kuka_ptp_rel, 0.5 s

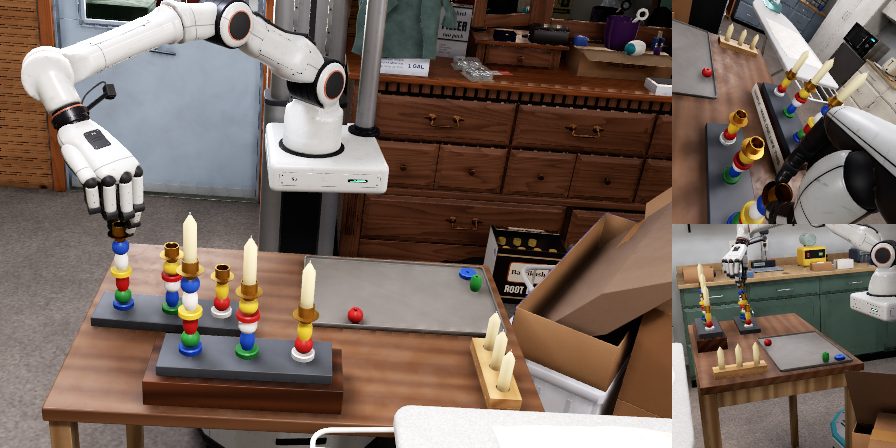R joints 48 54 48 8 101 -129, 625 -407 201, 0 6 -100, 71 70 4, 9, tips 19 45 177, 23 87 178, 9 64 99, -14 59 88, -31 58 80. Torso joints 536. Camera 1935 -220 874, -88 14 -45, 12 99 8

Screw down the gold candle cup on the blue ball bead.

GRIP(9.5)
SET_thumb({thumb_x -15.4, thumb_y 1.4, thumb_z -0.3})
SET_index({index_x 16.1, index_y -1.6, index_z -0.1})
